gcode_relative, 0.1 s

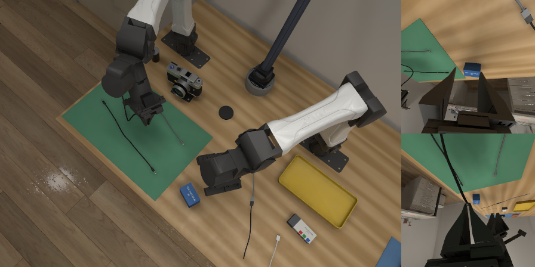R 414 -139 139, 26 53 -81, -95 27 -14, 6. L 384 119 106, 23 -30 -93, 57 81 -12, 50. Camera 611 180 911, -33 -21 -92, -65 76 5

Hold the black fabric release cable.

T1 G91 G1 X-7.1 Y-13.3 Z16.3 A-1.4 B-1.0 C0.6 S0.0
T2 G91 G1 X-1.9 Y-25.4 Z0.1 A-2.4 B-3.0 C-5.0 S50.0
